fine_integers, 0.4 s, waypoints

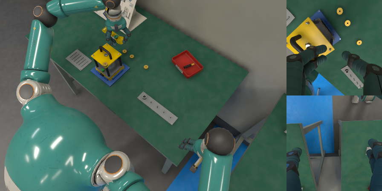R 322 -427 203, 1 1 -100, 0 100 1, 126, tips 0 -75 146, 12 74 147, -12 74 147. L 532 170 205, -1 0 -100, 75 -66 -1, 29, tips 0 24 145, 12 -22 146, -12 -23 146. Base. Camera 97 -376 968, 33 31 -89, 65 -76 -2
32205,-42676,20333,16,31333,125,12610,0,-7490,14558,1151,7365,14673,-1151,7365,14673,53223,16957,20540,-28613,-12921,232,2919,0,2374,14540,1151,-2234,14622,-1152,-2277,14648,0,0,0

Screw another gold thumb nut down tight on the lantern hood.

32201,-42684,20339,21,31335,134,12610,0,-7487,14560,1152,7360,14675,-1151,7360,14675,59646,17241,13465,-27945,-14427,19,2936,0,2383,14536,1151,-2219,14632,-1151,-2248,14679,-2,1,-1
